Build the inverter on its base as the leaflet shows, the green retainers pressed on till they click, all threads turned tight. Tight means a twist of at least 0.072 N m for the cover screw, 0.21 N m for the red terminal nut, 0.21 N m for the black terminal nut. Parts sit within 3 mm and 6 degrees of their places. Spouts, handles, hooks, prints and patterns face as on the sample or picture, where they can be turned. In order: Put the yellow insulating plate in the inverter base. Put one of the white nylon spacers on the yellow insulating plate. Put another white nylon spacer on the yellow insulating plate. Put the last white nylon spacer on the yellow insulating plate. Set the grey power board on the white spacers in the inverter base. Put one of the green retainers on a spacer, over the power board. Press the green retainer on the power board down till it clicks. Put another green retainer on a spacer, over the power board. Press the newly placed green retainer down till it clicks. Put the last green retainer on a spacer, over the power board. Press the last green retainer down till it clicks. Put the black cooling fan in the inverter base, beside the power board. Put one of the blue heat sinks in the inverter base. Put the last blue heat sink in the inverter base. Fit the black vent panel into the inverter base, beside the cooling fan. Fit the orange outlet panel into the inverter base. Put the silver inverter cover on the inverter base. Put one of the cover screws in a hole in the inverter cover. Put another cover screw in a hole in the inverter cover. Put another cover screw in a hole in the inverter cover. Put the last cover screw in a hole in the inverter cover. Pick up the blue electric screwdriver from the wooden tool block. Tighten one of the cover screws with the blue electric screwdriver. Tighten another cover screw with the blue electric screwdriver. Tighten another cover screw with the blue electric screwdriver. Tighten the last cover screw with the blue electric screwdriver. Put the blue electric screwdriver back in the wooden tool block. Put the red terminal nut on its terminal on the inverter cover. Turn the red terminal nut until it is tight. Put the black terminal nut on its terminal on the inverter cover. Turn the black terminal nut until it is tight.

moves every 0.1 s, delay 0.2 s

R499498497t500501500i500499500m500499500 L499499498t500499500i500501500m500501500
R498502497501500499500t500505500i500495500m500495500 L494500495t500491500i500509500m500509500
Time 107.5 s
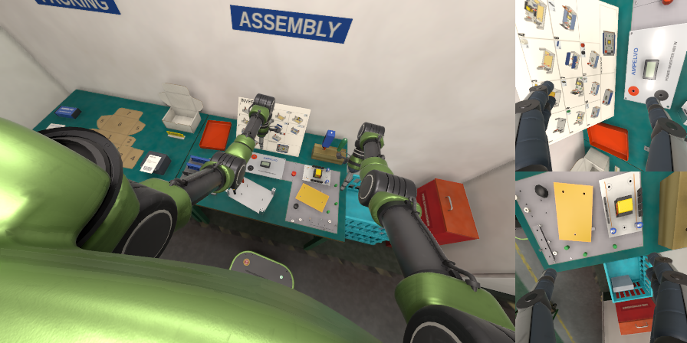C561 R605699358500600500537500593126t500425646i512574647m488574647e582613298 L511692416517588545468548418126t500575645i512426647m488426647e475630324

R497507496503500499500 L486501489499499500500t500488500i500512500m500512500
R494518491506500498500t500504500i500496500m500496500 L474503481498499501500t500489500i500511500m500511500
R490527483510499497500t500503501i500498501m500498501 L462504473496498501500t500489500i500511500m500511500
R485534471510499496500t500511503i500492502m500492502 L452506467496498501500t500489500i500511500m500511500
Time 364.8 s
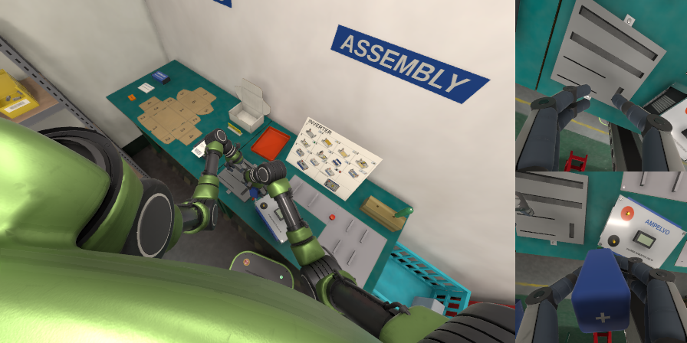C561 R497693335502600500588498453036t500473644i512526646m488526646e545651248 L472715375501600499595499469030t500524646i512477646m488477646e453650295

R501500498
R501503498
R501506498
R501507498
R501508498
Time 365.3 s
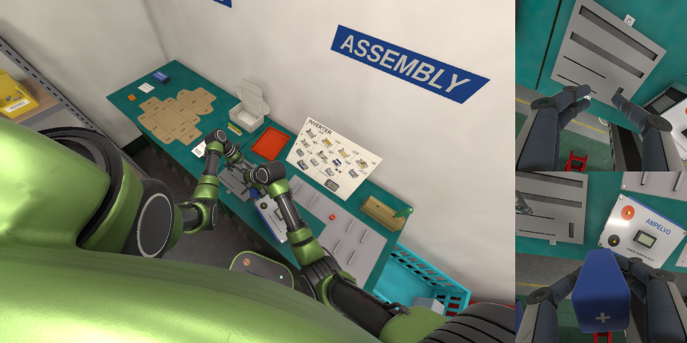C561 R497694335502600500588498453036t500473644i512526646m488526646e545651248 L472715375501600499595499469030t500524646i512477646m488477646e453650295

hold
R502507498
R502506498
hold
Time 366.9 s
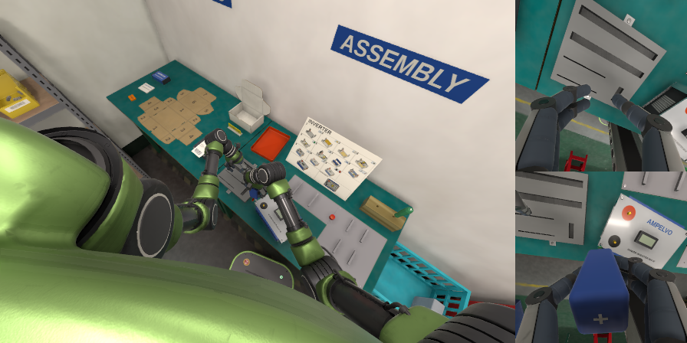C561 R497695336502600500588498453035t500473644i512526646m488526646e545651249 L472715376501600500595499469030t500524646i512477646m488477646e453650295

hold
R502505498500500500500
R502506498
hold
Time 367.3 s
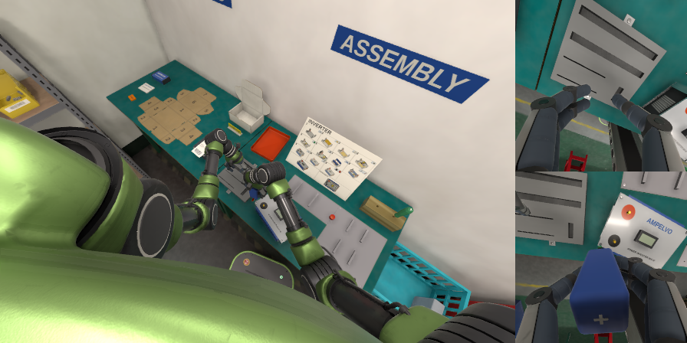C561 R497695336502600500588498453035t500473644i512526646m488526646e545651249 L472715376501600500595499469030t500524646i512477646m488477646e453650295

hold
R501505497
hold
R501505497
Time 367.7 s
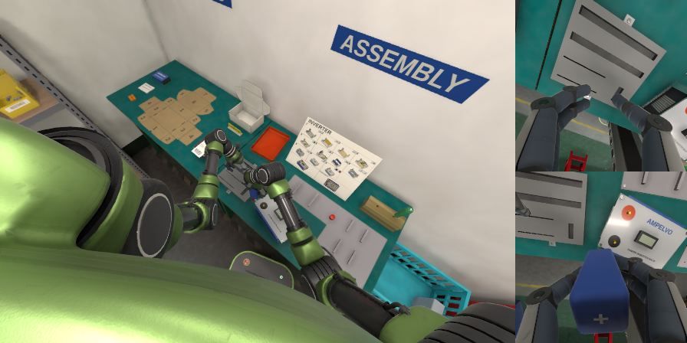C561 R497695336502600500588498453035t500473644i512526646m488526646e545651249 L472715376501600500595499469030t500524646i512477646m488477646e453650295

R501506497
hold
hold
hold
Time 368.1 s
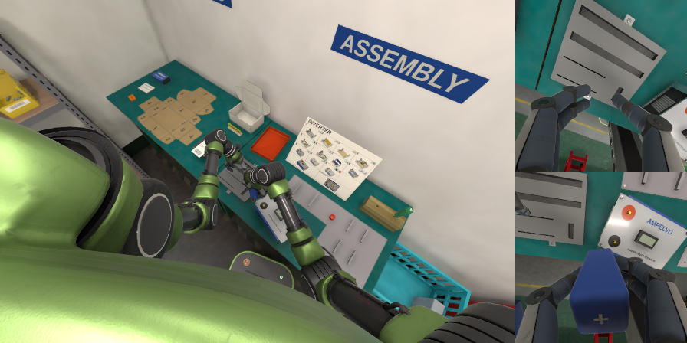C561 R497695336502600500588498453035t500473644i512526646m488526646e545651249 L472715375501600500595499469030t500524646i512477646m488477646e453650295

hold
hold
hold
hold
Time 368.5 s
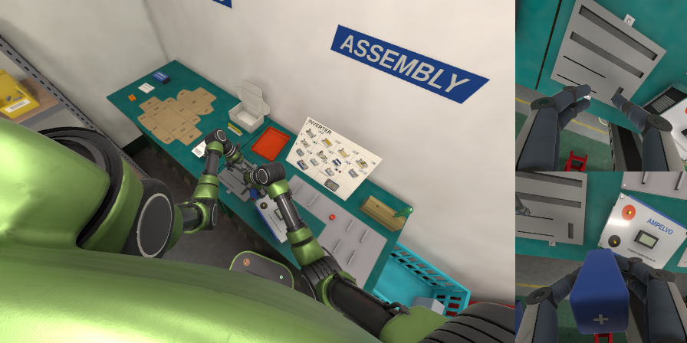C561 R497695336502600500588498453035t500473644i512526646m488526646e545651249 L472715376501600500595499469030t500524646i512477646m488477646e453650295

R502506498
R501505498
hold
hold
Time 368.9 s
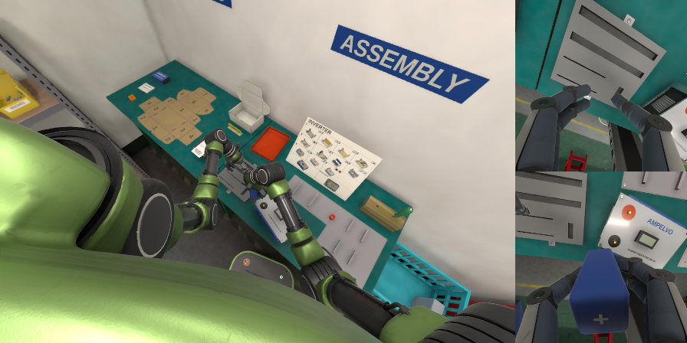C561 R497696336502600500588498453036t500473644i512526646m488526646e545651249 L472715376501600500595499469030t500524646i512477646m488477646e453650295

hold
hold
hold
R501506496
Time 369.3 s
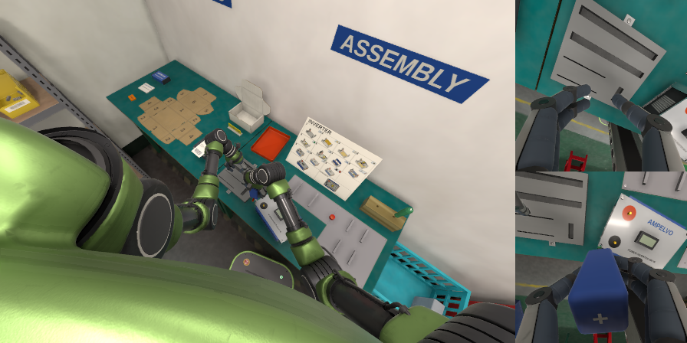C561 R497696336503600500589498454035t500473644i512525645m488526646e545651249 L472715375501600500595499469030t500524646i512477646m488477646e453650295

R501506496
hold
hold
hold
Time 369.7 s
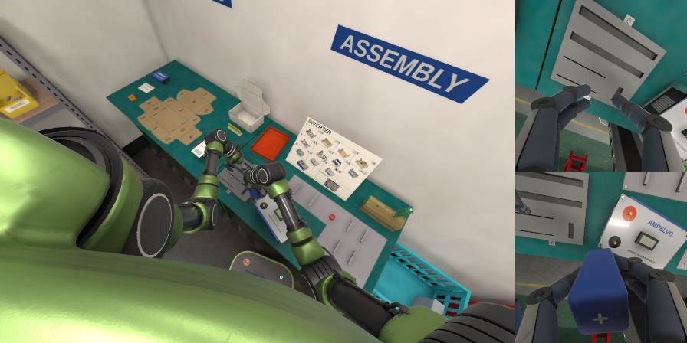C561 R497696336502600500589498455036t500473644i512525645m488526646e545651249 L472715375501600500595499469030t500524646i512477646m488477646e453650295

hold
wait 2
R502504497500500500500
R502502497500496500500
R502501497500494500500
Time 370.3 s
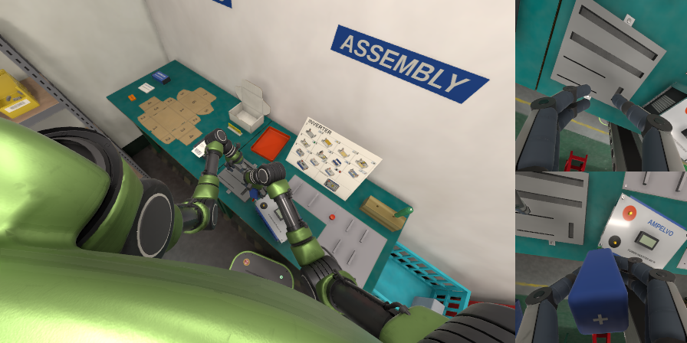C561 R497696336502600500589498454036t500473644i512525645m488526646e545651249 L472715376501600500595499469030t500524646i512477646m488477646e453650295

R502499497500493500500
R501495498500494500500
R501491498
R501491499500498500500
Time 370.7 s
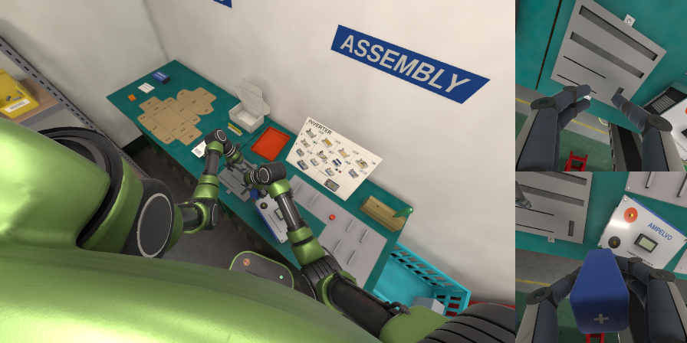C561 R497695335502600500592498461036t500473644i512526646m488526646e545651249 L472715375501600499595499469030t500524646i512477646m488477646e453650295

hold
hold
hold
hold
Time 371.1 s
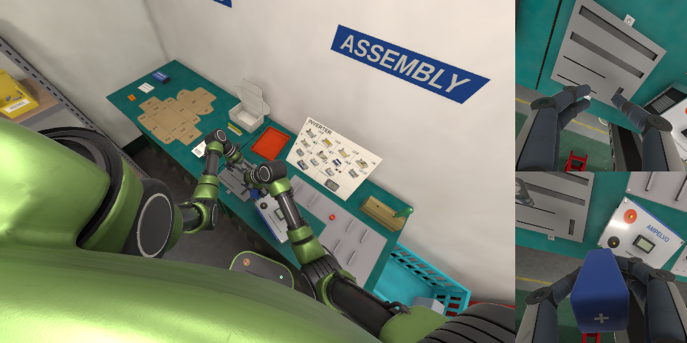C561 R497694335503600500593498463036t500473644i512526646m488526646e545651249 L472715375501600499595499469030t500524646i512477646m488477646e453650295

R503496495
R506494490
R512494480
R519496470
R527498458
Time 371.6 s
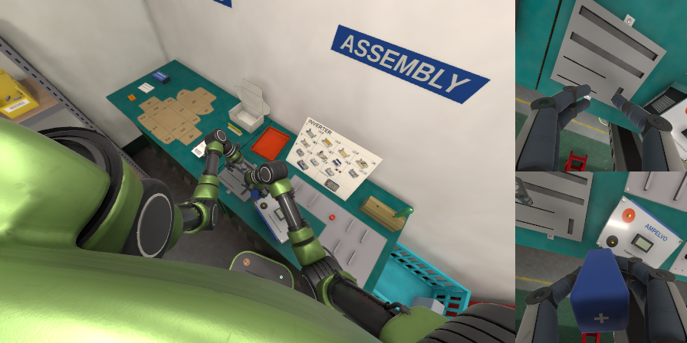C561 R498693333503600500593498463036t500473644i512526646m488526646e546651248 L472715375501600499595499469030t500524646i512477646m488477646e453650295

R533498450500501500500
R537498444
R539497441499501500500
R539497441499501500500
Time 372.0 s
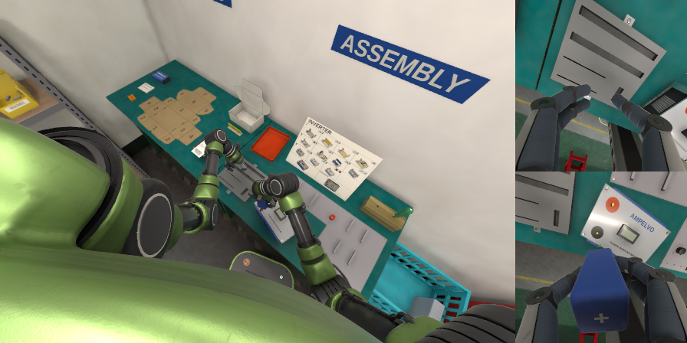C561 R507692320502600500593498463036t500473644i512526646m488526646e551654236 L472715375501600499595499469030t500524646i512477646m488477646e453650295

R538497442499501500500
R535498446
R531498452499501500500
R524498463
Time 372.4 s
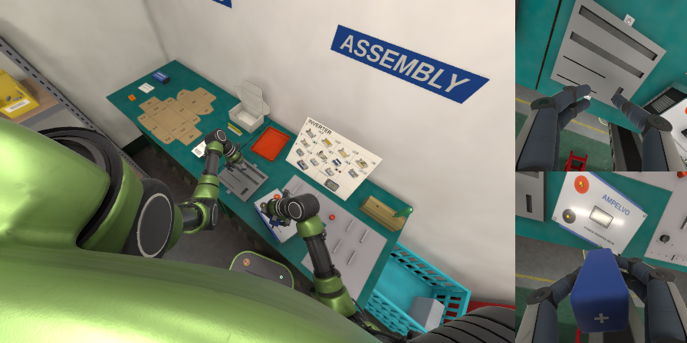C561 R520691301502600500592498462036t500473644i512526646m488526646e558654216 L472715375501600499595499469030t500524646i512477646m488477646e453650295

R517499473
R510499484
hold
hold
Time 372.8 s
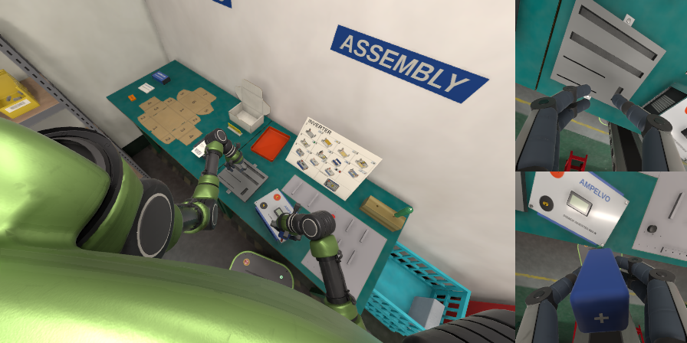C561 R527691289502600499592498461036t500473644i512526646m488526646e561651201 L472715376501600500595499469030t500524646i512477646m488477646e453650296

hold
hold
hold
R499499499
hold
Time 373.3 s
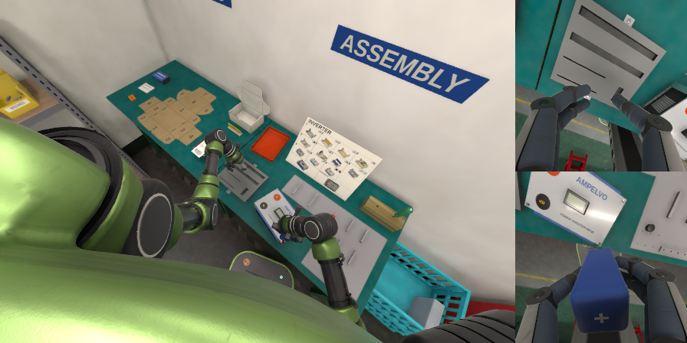C561 R528691288502600499592498461036t500473644i512526646m488526646e561650198 L472715376501600500595499469030t500524646i512477646m488477646e453650295

hold
hold
R500502499
R500504500
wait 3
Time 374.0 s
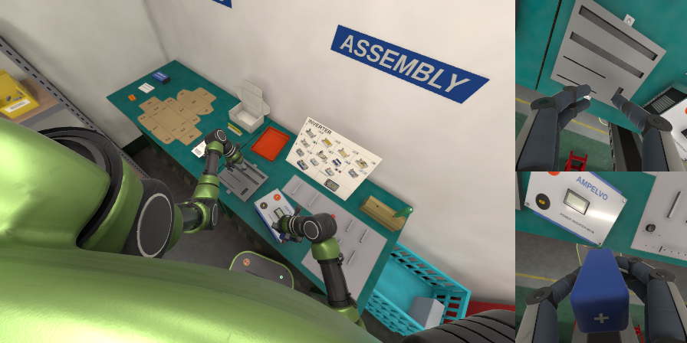C561 R528692288502600499592498461036t500473644i512526646m488526646e561650199 L472715376501600499595499469030t500524646i512477646m488477646e453650295

hold
R499500499
R499503499
R500505499
R500507499
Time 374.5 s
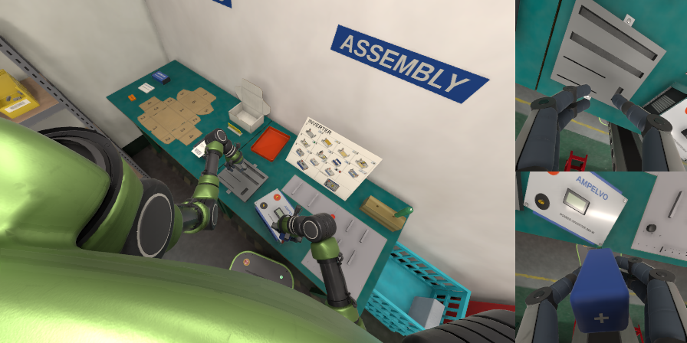C561 R528693289502600499592498461036t500473644i512526646m488526646e561650199 L472715376501600500595499469030t500524646i512477646m488477646e453650295

R500507499
R500508499
hold
R501506498
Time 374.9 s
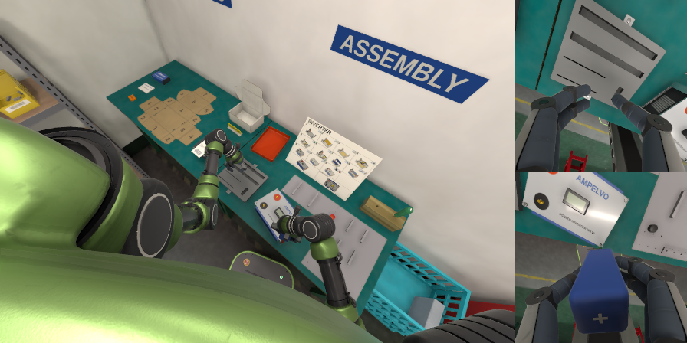C561 R528695289502600499592498461036t500473644i512526646m488526646e561650199 L472715376501600500595499469030t500524646i512477646m488477646e453650296

hold
R501505498
hold
hold
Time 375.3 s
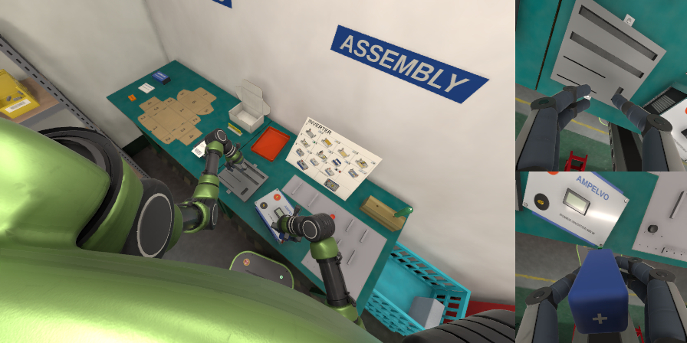C561 R528695289502600499592498461035t500473644i512525645m488525645e561650199 L472715376501600500595499469030t500524646i512477646m488477646e453650296

hold
R500504497
hold
R500504498i500478493
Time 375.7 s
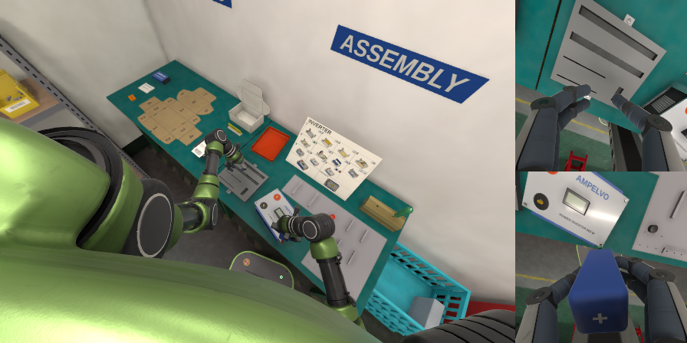C561 R528695289502600499592498461035t500473644i512525645m488525645e561650199 L472715376501600500595499469030t500524646i512477646m488477646e453650296

R501505498
hold
R501505498500501500500
hold
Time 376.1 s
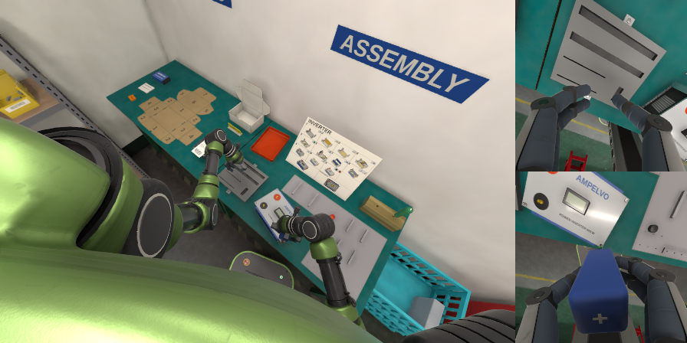C561 R528695289502600499592498461036t500473644i512525645m488525645e561650199 L472715376501600500595499469030t500524646i512477646m488477646e453650296

hold
hold
hold
hold
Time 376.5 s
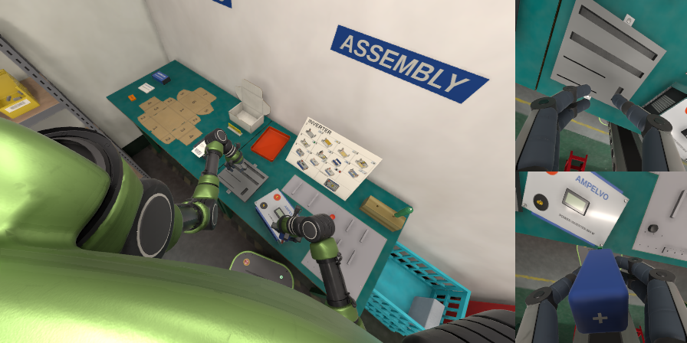C561 R528695289502600499592498460036t500473644i512525646m488525645e561650199 L472715376501600500595499469030t500524646i512477646m488477646e453650296

hold
R500505497
hold
hold
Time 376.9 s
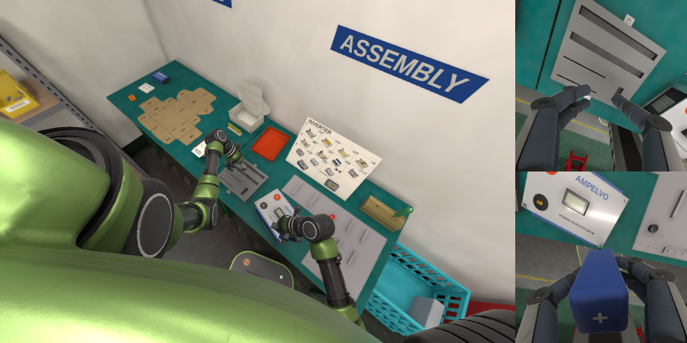C561 R528695289502600499592498460036t500473644i512525646m488525645e561650199 L472715376501600500595499469030t500524646i512477646m488477646e453650296

hold
hold
R501505498
hold
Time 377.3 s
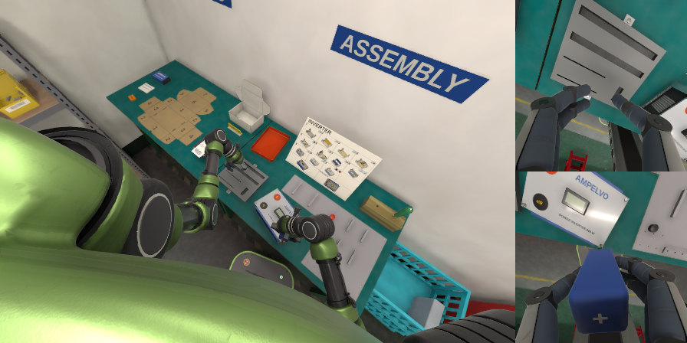C561 R528695289502600499592498460036t500473644i512525646m488525645e561650199 L472715376501600500595499469030t500524646i512477646m488477646e453650296

hold
R500505498
hold
hold
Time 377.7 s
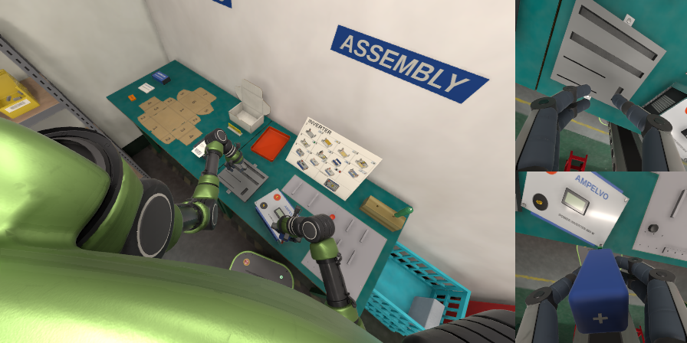C561 R528696289502600499592498460036t500473644i512525646m488525645e561650199 L472715376501600500595499469030t500524646i512477646m488477646e453650296

hold
R501505498
hold
hold
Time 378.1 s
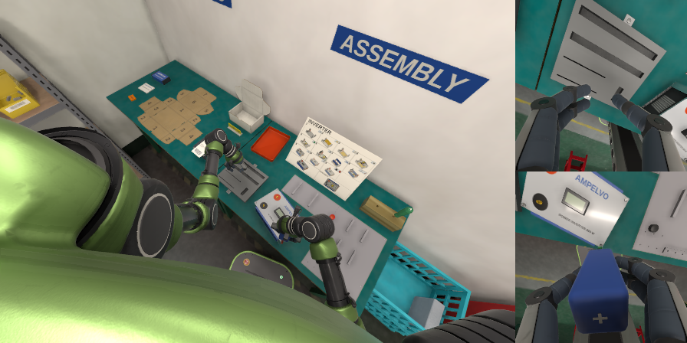C561 R528696289502600499592498460036t500473644i512525646m488525645e561650199 L472715376501600500595499469030t500524646i512477646m488477646e453650296

hold
hold
hold
R499503498500499500500
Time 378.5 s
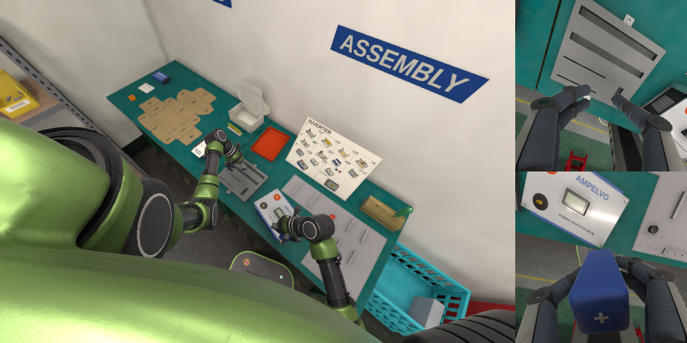C561 R528696289502600500592498461036t500473644i512525646m488526646e561650199 L472715376501600500595499469030t500524646i512477646m488477646e453650296

R499502498500496500500
R499500498500493500500
R500498498500493500500
R500495498500494500500
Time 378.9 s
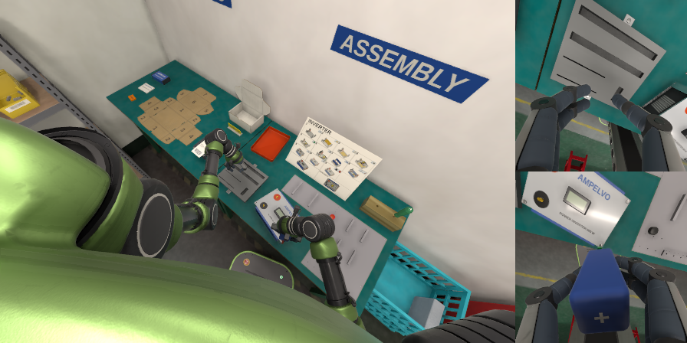C561 R528696289502600500594498465036t500473644i512526646m488526646e561650199 L472715376501600500595499469030t500524646i512477646m488477646e453650296

R500491498
R500491499500498500500
hold
R500497499
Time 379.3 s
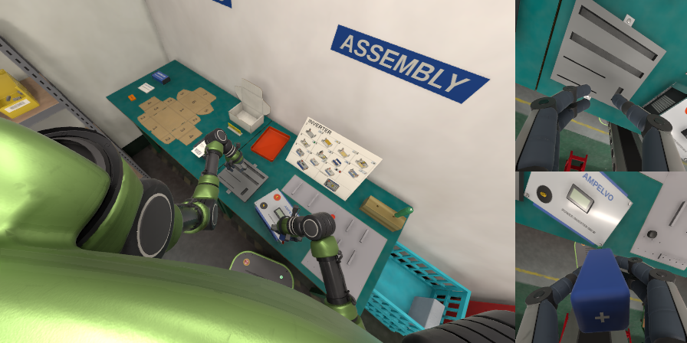C561 R528694288502600500596498471036t500473644i512526646m488526646e560651199 L472715376501600499595499469030t500524646i512477646m488477646e453650295

hold
hold
R504497500
R509495502500501501500
R520495505500502501500
